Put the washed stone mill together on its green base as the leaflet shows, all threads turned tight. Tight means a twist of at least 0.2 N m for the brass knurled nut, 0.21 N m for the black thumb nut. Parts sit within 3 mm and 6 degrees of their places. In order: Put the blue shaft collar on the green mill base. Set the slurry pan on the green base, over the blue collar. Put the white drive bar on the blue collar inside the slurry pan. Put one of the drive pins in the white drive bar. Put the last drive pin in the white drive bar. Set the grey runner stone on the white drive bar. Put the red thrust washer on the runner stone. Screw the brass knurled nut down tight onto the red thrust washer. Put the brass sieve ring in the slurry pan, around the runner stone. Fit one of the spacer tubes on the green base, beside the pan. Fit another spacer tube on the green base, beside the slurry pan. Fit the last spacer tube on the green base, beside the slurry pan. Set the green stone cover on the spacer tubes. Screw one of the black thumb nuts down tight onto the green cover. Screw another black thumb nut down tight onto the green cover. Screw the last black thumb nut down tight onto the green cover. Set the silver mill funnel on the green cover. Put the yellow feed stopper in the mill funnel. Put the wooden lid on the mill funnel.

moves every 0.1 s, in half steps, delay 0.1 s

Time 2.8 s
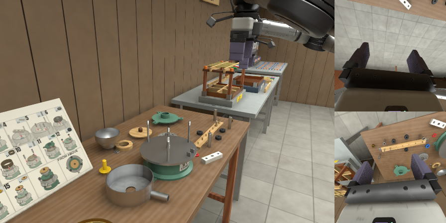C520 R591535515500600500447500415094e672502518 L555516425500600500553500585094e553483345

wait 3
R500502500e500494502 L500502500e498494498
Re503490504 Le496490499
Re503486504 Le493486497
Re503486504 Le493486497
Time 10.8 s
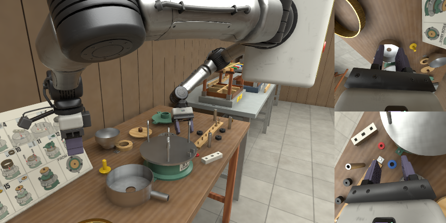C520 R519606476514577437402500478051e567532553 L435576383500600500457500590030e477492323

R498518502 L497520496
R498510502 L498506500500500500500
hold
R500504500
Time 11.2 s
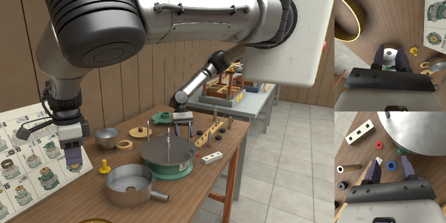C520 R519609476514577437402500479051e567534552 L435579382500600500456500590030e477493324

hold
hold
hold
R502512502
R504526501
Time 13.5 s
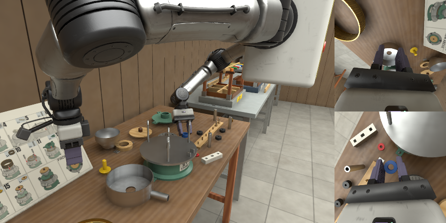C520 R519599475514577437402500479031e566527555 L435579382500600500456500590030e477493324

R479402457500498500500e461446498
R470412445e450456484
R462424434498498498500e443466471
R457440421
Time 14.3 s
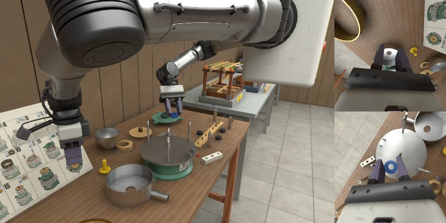C520 R503572447516577438403501476031e542517538 L435579382500600500456500590030e477493324

R484516471
R494514489
R497510496
R498506498
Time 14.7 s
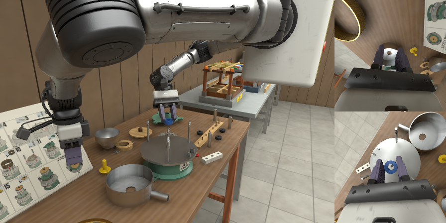C520 R500574441516576438403501476031e539519533 L435579382500600500456500590030e477493324

R500504500
hold
hold
hold
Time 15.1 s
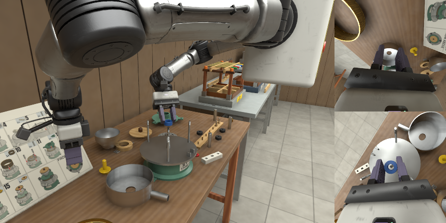C520 R500575441516576438403501476031e539520533 L435579382500600500456500590030e477493324

R500510502
R502520502500500502500
R502524502
R502526500e501510496
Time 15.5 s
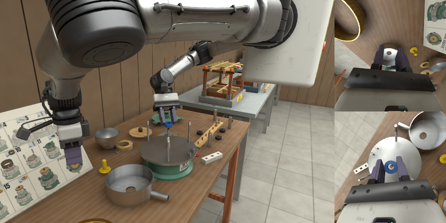C520 R500578441515577438403500476031e540522533 L435579382500600500456500590030e477493324

R500536500e500516490
R500542500e504522491
R500538500e504522491
R500530500e503516493
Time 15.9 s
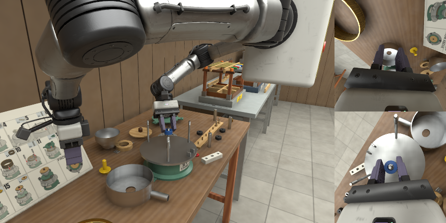C520 R500586441516577438403500476031e541526531 L435579382500600500456500590030e477493324

R500518502
R500510500
hold
R500502500
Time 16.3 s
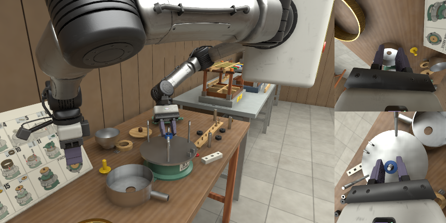C520 R500589441515577438403500476031e541527531 L435579382500600500456500590030e477493324

hold
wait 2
R498504500
R498510500
R500512500
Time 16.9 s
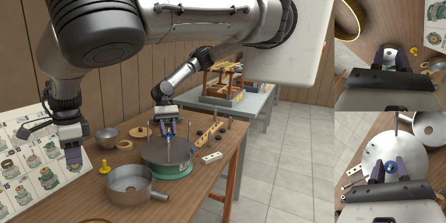C520 R500590441515577438403500476031e541528530 L435579382500600500456500590030e477493324

R500512500
R500510500
R500510500
hold
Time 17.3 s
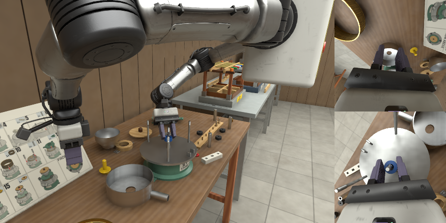C520 R500592441515577438403500476031e541529530 L435579382500600500456500590030e477493324

hold
R500500500
hold
R500502500
R500508500
R500516500
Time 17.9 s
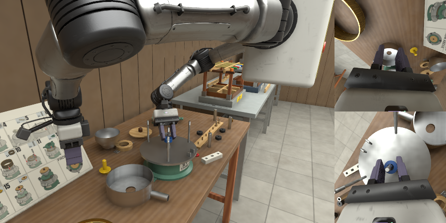C520 R500593441515577438403500476031e542530529 L435579382500600500456500590030e477493324

R500524500
R500526500
R500524500
R500518500
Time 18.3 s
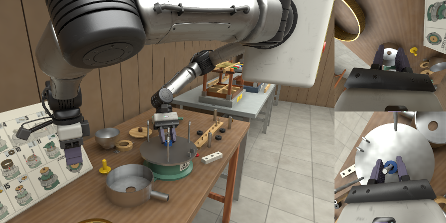C520 R500598441516577438403500476031e542533528 L435579382500600500456500590030e477493324

R500508500
hold
hold
R500500500500500498510
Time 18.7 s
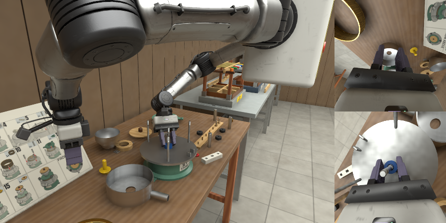C520 R500600441515577438403500476031e543534527 L435579382500600500456500590030e477493324

hold
R500500500500500500500
hold
hold
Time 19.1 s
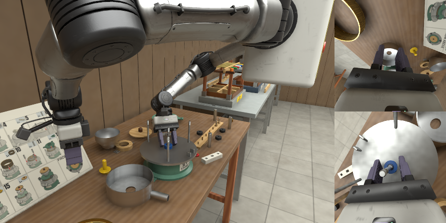C520 R500600441516577438403500476041e543534527 L435579382500600500456500590030e477493324

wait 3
R500482500
R500462500 L502500502
R498438500e490458519 L509506512
R498422500e488448523 L516512529
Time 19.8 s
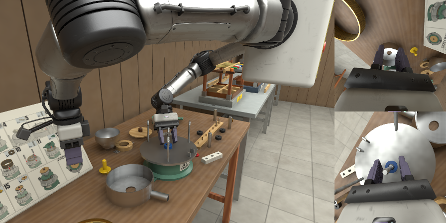C520 R500594441516577438403500476041e541529530 L435579382500600500456500590030e476493324

R500416500e488448521 L529522551
R503422504500498500506e492454520 L543530569
R508440509502492500500 L552536581
R517460521504484501500 L554540585
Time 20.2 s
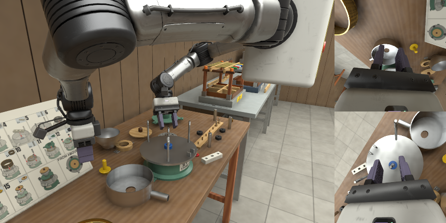C520 R500577442516577438403500475041e540519534 L443584394500600500456500590030e470495333

R535474542511468504500 L553542587e460518574
R554484562516452507500 L550544586
R561490575519442510500 L549546580
R563496577519440512500 L545546568
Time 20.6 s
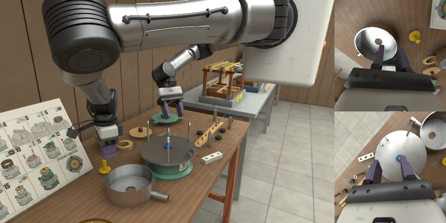C520 R509572452528583451414500450047e542512540 L454594413500600500456500590030e463501349

R563498577517438513500e515456532 L530538545
R561500579515438515500 L515526523
R559502578514438518500 L504514509
R561504577512438518500 L501508504
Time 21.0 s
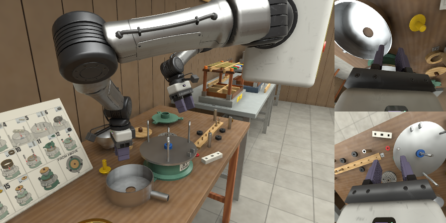C520 R522572468534591476444500417047e546503547 L459601421500600500456500590030e461505356

R559504578510438518500 L500506502
R557504578506438521500e543466542
R557506576504438522500e553466548 L500502500
R556508574502440522500e561474547
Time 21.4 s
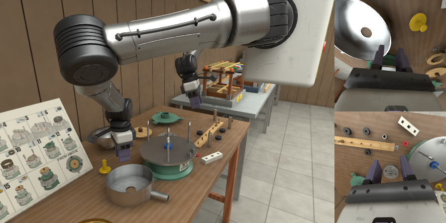C520 R534573485526597496487500401047e556497557 L459602422500600500456500590030e461506357

R556510572498440521500
R555510570496440521500
R555512568494440520500
R552518563493444518500e616508549
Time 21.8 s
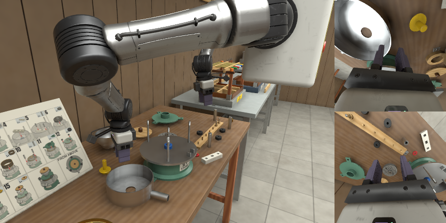C520 R546575500509600503531500405047e575493568 L459602422500600500456500590030e461506357

R539522549495458513500e603522536
R526522529496474509500e573528518
R511512514499486504500e536516507
hold
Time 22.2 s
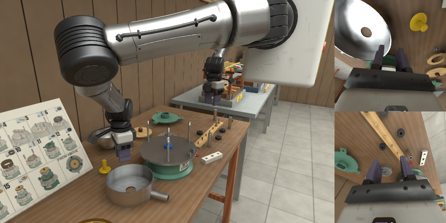C520 R554579509500600500556500417047e592498573 L459602422500600500456500590030e461506357

hold
hold
L502514500
L502528500498502500500e497512517
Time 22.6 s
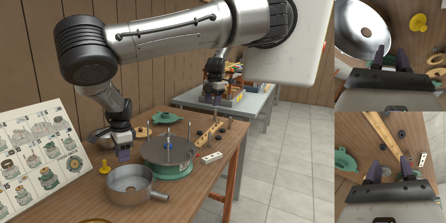C520 R554579510500600500557500418047e591498573 L459602422500600500456500590030e461506357

L502538502e497516523
L502540502500502500470
L502538500
L500530498
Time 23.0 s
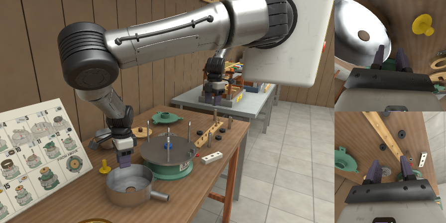C520 R554579510500600500557500418047e591498573 L460610422500600500457500590030e460511361

L498518498
hold
L500500500
hold
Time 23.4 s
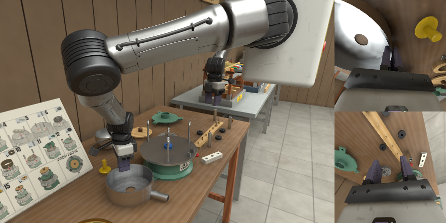C520 R554579510500600500557500418047e591498573 L460614422500600500457500590006e461512361

hold
L500482500
L500464500
L498438500
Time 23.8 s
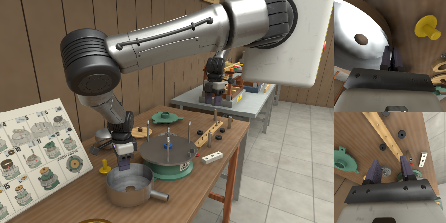C520 R554579510500600500557500418047e591498573 L460610422499600501457499591006e461510360

L498416500e498454478
L500406500e498444478
L498406502
L500402510
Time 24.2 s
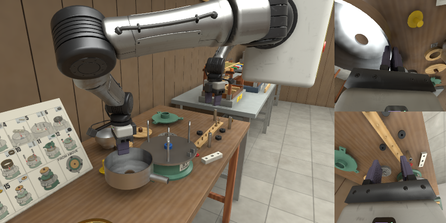C520 R554579510500600500557500418047e592498573 L460592422499600501457499590006e461500354

L501398524498502498500
L505402546498504498500
L511412563498506498500e484458542
L522426579498508498500e481464567
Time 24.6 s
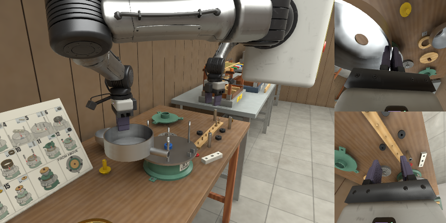C520 R554579510500600500557500418047e591498573 L461572430500600500460500591006e459491356

L532440585498510500500e481470577
L548458586498510500500e484478589
L562472583498512498500e487484595
L575484576498512498500
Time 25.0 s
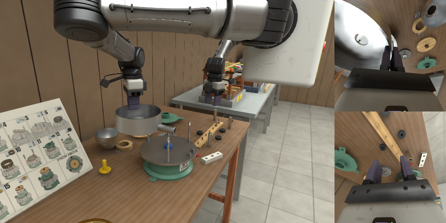C520 R554579510500600500557500418047e591497573 L471562449499600500467500594006e456486374

R500502500 L583496567498512498500
L590510549498510498500
L589518537498508498500e502516577
L568526521498506498500e504516560
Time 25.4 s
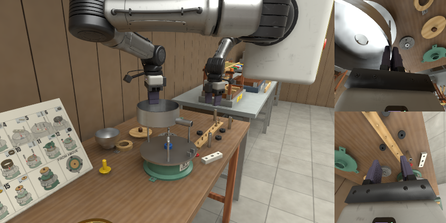C520 R554579510500600500557500418047e591497573 L489564460499600500473500596006e456489392

Re502502502 L543532510498506498500e504520540
L518542500e504528522
L504556497e506536517
L500566498e504542511
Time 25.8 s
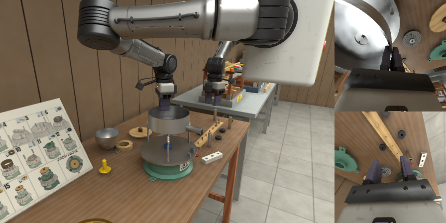C520 R554579510500600500557501418047e591497573 L495574462499600500476500597006e457495398

L500566498e507546513
L500548498e506534511
L500532498e504518509
L498516500
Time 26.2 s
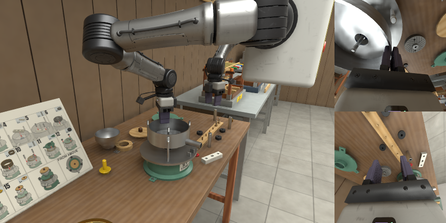C520 R554579510500600500557500418047e591498573 L495586461500600500476500597006e458503399

L500508500
L500502500
L500502498496500499500
hold
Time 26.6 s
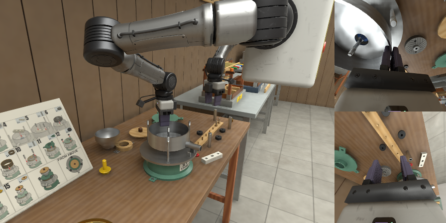C520 R554579510500600500557500418047e591498573 L495587462500600499476501597006e458504399

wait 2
L500500498
L498504498
L498508498
L500510498
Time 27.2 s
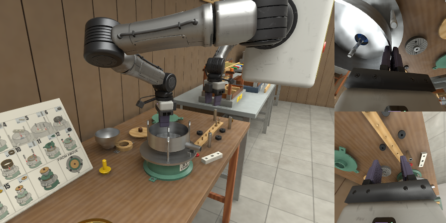C520 R554579510500600500557500418047e591498573 L495588461500600499476501597006e458505399

L502510498498500498500
L500508500
hold
hold
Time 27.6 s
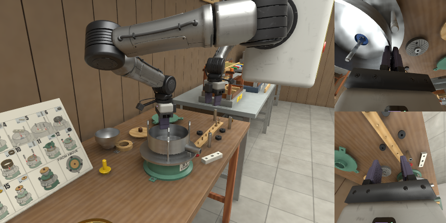C520 R554579510500600500557500418047e591498573 L495590461500600498476502597006e458506400

hold
L500494498
L500488498
L500484500
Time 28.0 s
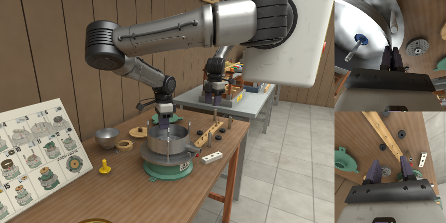C520 R554579510500600500557500418047e591498573 L495590461500600499476501597006e458506399

L500484500
L500488500
L500492500
L500494500
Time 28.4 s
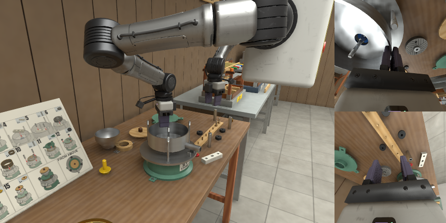C520 R554579510500600500557500418047e591498573 L495588461500600499476501597006e458504399

hold
hold
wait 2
L500500500
L500504500
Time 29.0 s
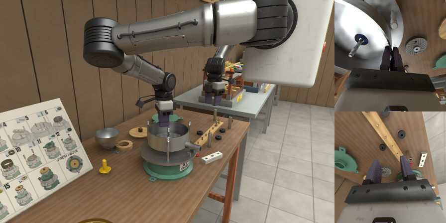C520 R554579510500600500557500418047e591498573 L495588461500600499476501597006e458504399

L500508500
L500508500
L500508500
L500506500
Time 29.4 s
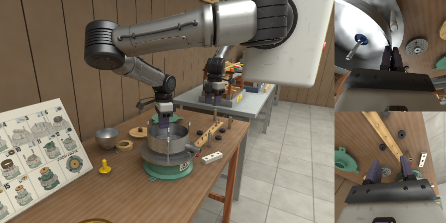C520 R554579510500600500557500418047e591498573 L495590461500600499476501597006e458506399

L500504500
hold
hold
hold
L500502498
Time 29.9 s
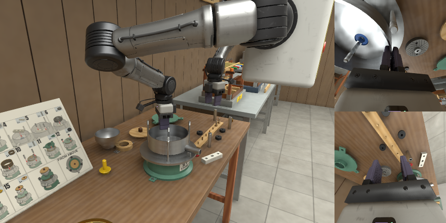C520 R554579510500600500557500418047e591498573 L495591461500600499476501597006e458507399

L500508498
L500512498e501502504
L500512500e501504504
Le500502502
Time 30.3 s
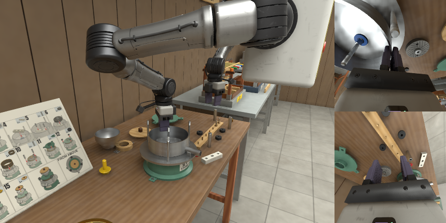C520 R554579510500600500557500418047e591498573 L495593461500600499475501597006e459508400

hold
L500498498
hold
L500500498500500500514
hold
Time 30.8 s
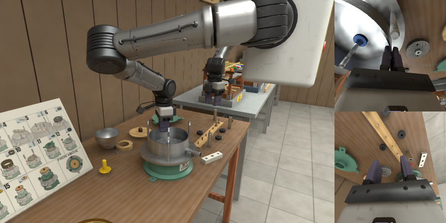C520 R554579510500600500557500418047e591498573 L495594462500600499475501597006e459508399

hold
hold
hold
hold
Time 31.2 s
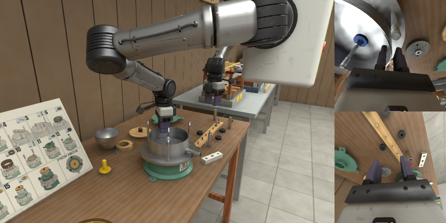C520 R554579510500600500557500418047e591498573 L495594461500600499475501597020e459508400

R499506486 L500484500
R500512469 L500462498500500500510e493470493
R499524445 L494438489e489450484
R497532425 L489424476500502500500
